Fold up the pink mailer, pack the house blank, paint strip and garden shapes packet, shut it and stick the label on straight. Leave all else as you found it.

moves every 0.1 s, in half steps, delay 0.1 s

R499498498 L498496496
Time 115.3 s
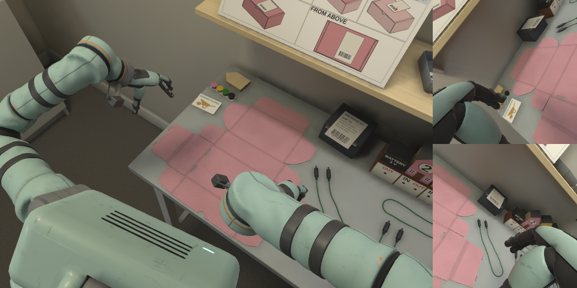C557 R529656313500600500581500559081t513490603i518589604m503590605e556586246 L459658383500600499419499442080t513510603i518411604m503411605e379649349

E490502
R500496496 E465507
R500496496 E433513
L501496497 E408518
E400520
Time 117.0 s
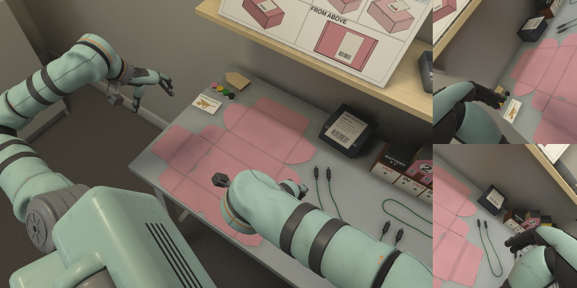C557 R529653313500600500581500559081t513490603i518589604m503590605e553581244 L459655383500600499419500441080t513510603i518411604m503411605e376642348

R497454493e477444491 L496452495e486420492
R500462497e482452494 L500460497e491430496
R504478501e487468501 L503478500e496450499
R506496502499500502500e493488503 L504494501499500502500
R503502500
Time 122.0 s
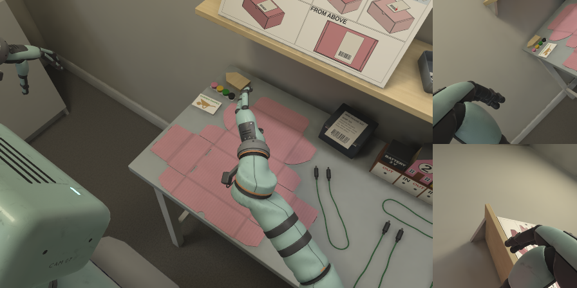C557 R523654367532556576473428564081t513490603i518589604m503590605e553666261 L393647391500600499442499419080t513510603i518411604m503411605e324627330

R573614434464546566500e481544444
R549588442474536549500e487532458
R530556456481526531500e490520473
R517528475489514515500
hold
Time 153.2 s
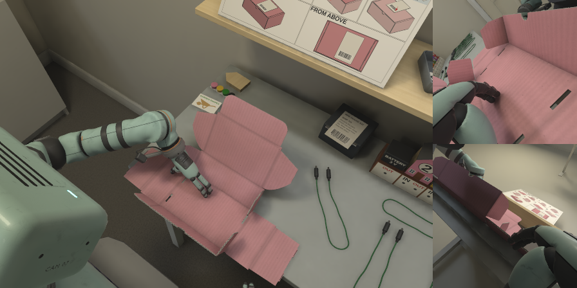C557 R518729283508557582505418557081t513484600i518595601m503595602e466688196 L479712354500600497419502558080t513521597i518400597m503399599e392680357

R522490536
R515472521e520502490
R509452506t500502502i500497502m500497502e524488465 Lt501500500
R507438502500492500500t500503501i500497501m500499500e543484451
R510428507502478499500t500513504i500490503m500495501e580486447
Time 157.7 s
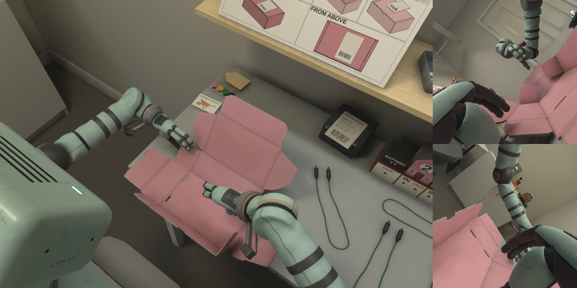C557 R501689328495596527418481554060t513503605i517575605m504576605e559663244 L477703378562566457450575544052t513493605i517429606m504428605e394684353

R495576504484504485500 L511498487
R498572504485504483500
R498570504485504483500
R497556500490504490500e481526511
R498540497495502496500e484524499 L499496498
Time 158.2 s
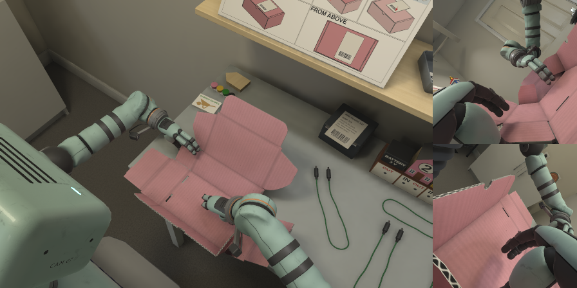C557 R501709329509599514419500558060t513503605i517575605m504576605e554669249 L478704376561567458449574544053t513494605i517428605m504427605e395684352

R500522497 L494480485504498502500
L488462469508496507500
Ri501501501 L494458458510496510500
Ri502501501 L506460451509496513500
L519468451503496515500
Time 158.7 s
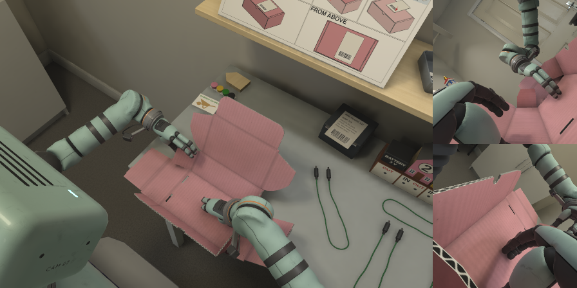C557 R500710329509599514419499558060t512503605i516575605m504576605e554670249 L477696368557574465442567547055t513496605i517428605m504427605e387686350

L531476450497498517500t500498500
Ri502502500 L539488452500500517500t500497500
Ri503502500 L546502454506500515500
L549514462508500514500t501497500
L550524471508500514500t501497500e545506497
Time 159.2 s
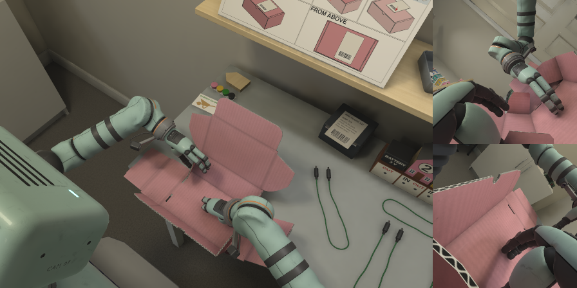C557 R500710329509599513419499559060t513503605i517575605m504576605e554670249 L488695356545583468432555548054t512495604i517428605m504427605e391686351

L545532484508500511500
L537532493509500509500
Rt501499500 L523522501505500506500
L510510503
Ri503502501 L504502502
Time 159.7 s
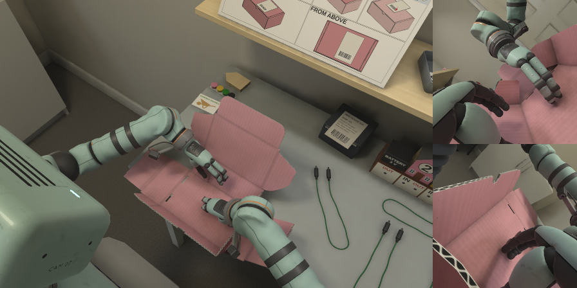C557 R501710329509599513419499559060t513503605i517575605m504576605e554670249 L496703354538588472428547551052t514492604i517428605m504427605e400686350

hold
Lt499500500
Lt499501500
L497498500
L487482499499500496500
L473460500496500491500
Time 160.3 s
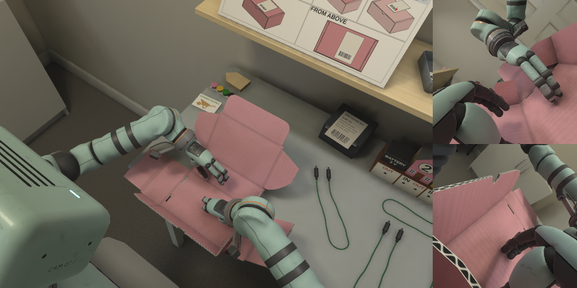C557 R501710329508599514419498559059t513504605i518575606m504576605e554670249 L496702354538588472428547551052t513493604i517428605m504427605e398686350

Rt500498500 L460440507492500489500t499502500
L453430514489500488500
Ri503503500 L460426517492500489500t499501500
L469426515494500492500
Ri503503499 L441452511495490494500
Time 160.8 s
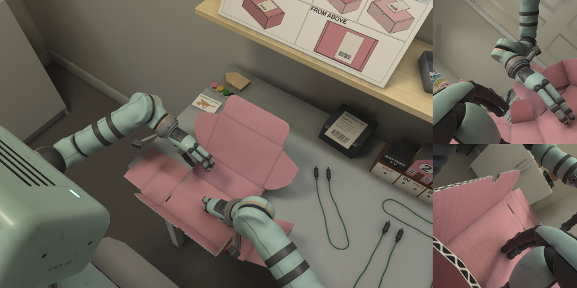C557 R501710329508599514419498559059t513503605i518575606m504576605e554670249 L487687356547582468433557548054t512494605i517428605m504427605e390684353

L399488504495478494500e397516451
Ri502503499 L380514491495470494500
L379528477495468494500
Rt499498500 L389542460497468492500
L404554444498470494500t501500500e417518335
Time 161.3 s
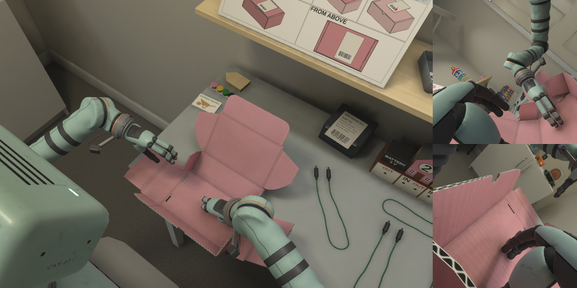C557 R500710329509599513419499559060t513503604i518575605m504576605e554670249 L459685354559577478428563529054t512494605i517428605m504427605e358687329

L433566432496470495500e455518323
Ri502504501 L466574426496470495500
L504554440498480497500
Ri503504501 L534520465
L542494499500506503500
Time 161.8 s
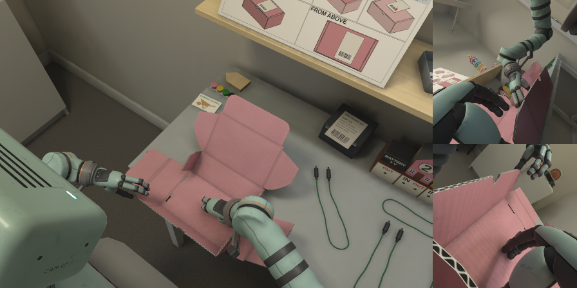C557 R501710329509599514419499559061t512502605i517576605m504576605e554670249 L449701338567574491427568510054t513494605i517428605m504427605e356692294

L536480526500516503500
Ri503503500 L536476533500522503500
Rt500505500i501498500m500498500 L544476527501526502500t499499500
Rt501512500i500494500m500496500 L554478510501528502500e547506592
Rt501517499i500491500m500495499 L558482495501528504500e554504577
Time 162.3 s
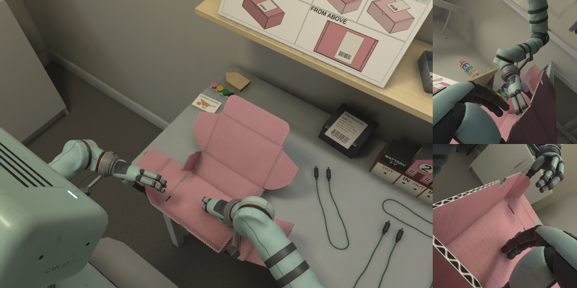C557 R501710329508599514419499559061t512502604i517575605m504575605e554670249 L461696343563575480429566523055t514496604i517428605m504427605e364694319

Rt501514500i500492500m500497500 L556494481504524505500t499497500
Rt501507500i501495500m499500500 L555504470504520505500
Rt501502500i501497500m500502500 L545512460502516506500t499496500
Rt501499500i501498500 L533518454504514505500
Rt501498500m500502500 L520522453504512505500
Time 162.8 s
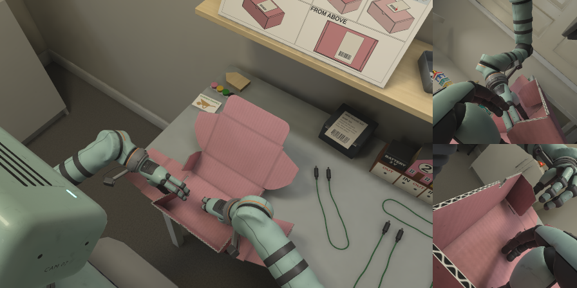C557 R500710329509599513419499558051t511509604i517574605m503573605e553670250 L474697335553579469431561539053t512494604i517428605m504427605e375695328

Rt501497501i501499501 L508522457502510503500
Rt501496501i501500501 L500516470501506502500
Rm500501500 L499508486
Rt501495500 Lt501500500
Rm500501500
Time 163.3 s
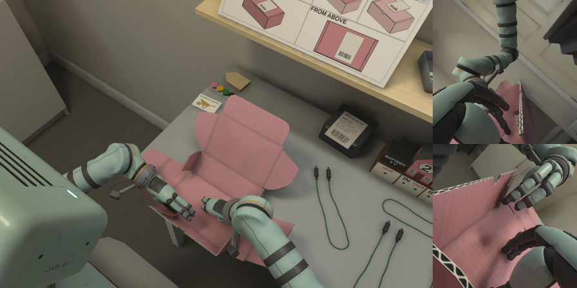C557 R500710329509599513419500558052t511510605i517574605m503574605e553670250 L476702327550580468433559544052t511492604i517428605m504427605e376696326

Lt502501500
Ri501501500
Lt502502500
Lt502502500
Rt501494500 Lt503502500
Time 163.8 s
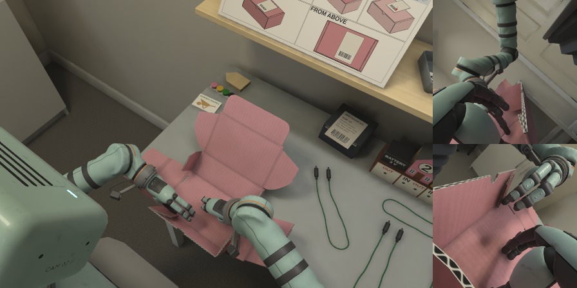C557 R500710329509599513419499558052t511510605i517574605m503575605e553670250 L476702327550580468433559544052t512492604i517428605m504427605e376696326

L502500499t503503500
hold
hold
hold
Lt503503501
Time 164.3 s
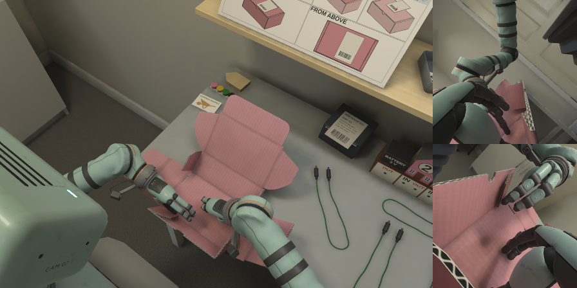C557 R500710329509599513419500558052t511509605i517574605m503575605e553670250 L476702327550581468433559545052t512493604i517428605m504427605e376696326

L500488507500498500500t503508500i500495500m500496500
L503470520499494498500t503509500e503500510
L498450531496490495500t501508500i500495500m500495501e500496517
L488434538496488495500t501509499i500495500m500495500e489488523
L483426535496488495500t499505500i500494500m500494500e487484529
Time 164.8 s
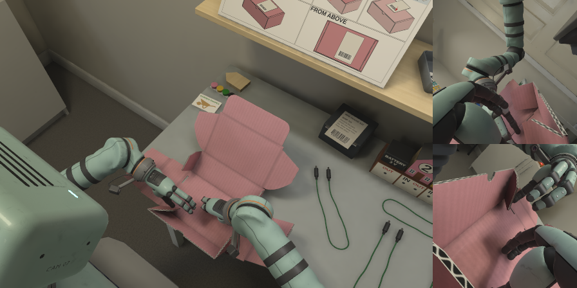C557 R500710329509599513419500558052t511509604i517574605m503575605e554670250 L476694333553579469432561540067t515502605i517423606m504423606e375695330

L487422522496492495500t498503500i500494500m500493500e489482533
L494438522486490501500t498502500i500494500m500494500e497484530
L500466534466482508500t499506498i500491498m500490499e497490517
L505488544449476512500t500511494i500488494m500487495e498496507
L505498548446474515500t502515492i500483491m500486493e497498502
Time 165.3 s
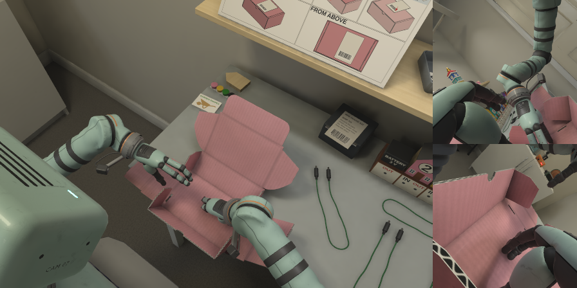C557 R500710329509599513419499558056t511506604i517575605m503575605e554670250 L474679341556574462426565519080t513510603i518412605m503411605e373691336

L506500545446474515500t500514491i500486491m500487492
L506502542446474515500t497509494i500489492m500491494
L507506540446474515500t499504497i500493495
L507510537446474515500i500498498
L508514531446472515500
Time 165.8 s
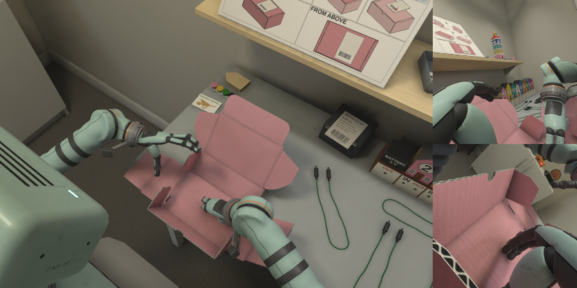C557 R500710329509599513419499558058t512505604i517575605m503575605e554670249 L475680353558556441420550468080t512525594i518394595m503396596e372690337

L510518527446472515500e498506487
L510524520448474513500
L511528512448474513500
L508528504446474515500
L507526500446474515500
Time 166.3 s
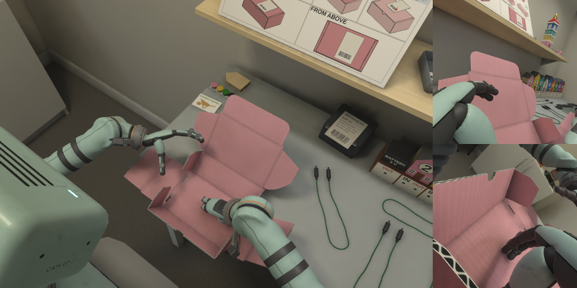C557 R500710329509599513419499558058t512505604i517575605m503575605e554670249 L478686359569532435429513431080t513525594i517396595m503395596e370691333

L506526498458480511500
L503528498
L502526499494498505500
L501520502490500507500
L496510495
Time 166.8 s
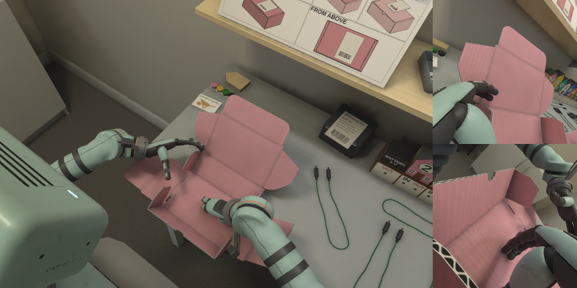C557 R500710329509599513419499558058t511505604i517575605m503575605e554670249 L479693358574520436437488423080t513525594i517396595m503395596e370692331

L488498484500502500500
L481490477506502498500e485504479
L478492474509504496500
L480494473508504494500
L480496473505504494500m499501501
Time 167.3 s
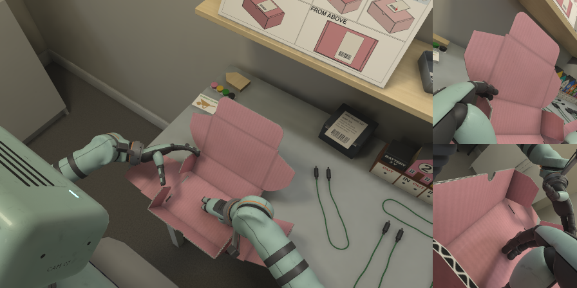C557 R500710329509599513419499558058t511505604i517575605m503575605e554670250 L475693353573521435435491424080t513525594i517396595m504395595e365693326

L478500474
L478504474502504499500
L480506473503504498500
L480510473503504498500m498502501
L482522479519504486500e501512447
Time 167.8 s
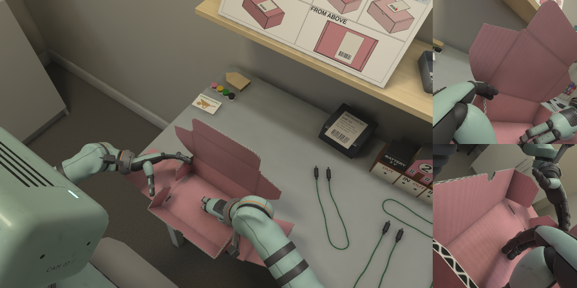C557 R500710329509599513419499558058t511505604i517575605m503575605e554670250 L469694346572521434433496426080t513526594i517396595m505394595e360692318

L488540487550504463500m497502501e538532413
L497542492557498459500m497502501e557534409
L505528494534486475500
L510510497506482495500
L517496503486486508500m498503501
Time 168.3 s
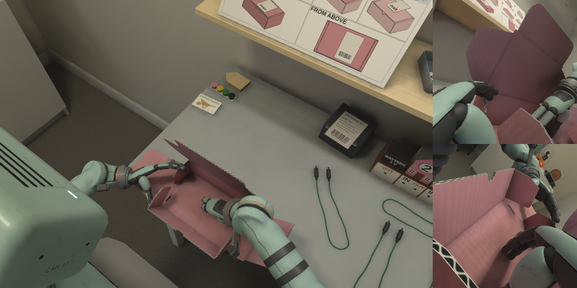C557 R500710329509599513419499558058t511505604i517575605m503575605e553670250 L468702343580524445440536429080t513526594i517396595m504395596e370698299

L520488507478488514500
L521484509475490516500m496502501
L518484507477492512500
L511492505m494502501
hold
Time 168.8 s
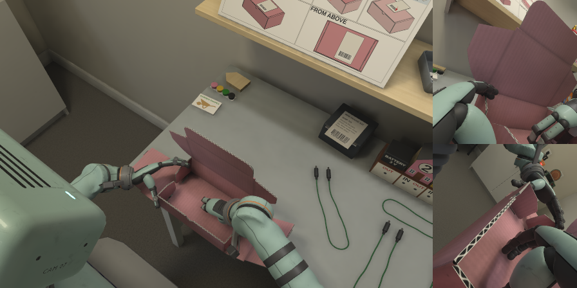C557 R500710329509599514419499558058t511504604i516575605m503575605e553670249 L472698345582523448444519419080t511526594i518396595m507395596e367697303

Lt503500500m493502501
Lm493502501
R503506498m500501500 Lt504500500m492502501
R503494498t502498500i501502500m500502500 Lm492502501
R502476499t501496500i502503500m500503500 Lm491502501
R499454498m500503500 Lt503499501
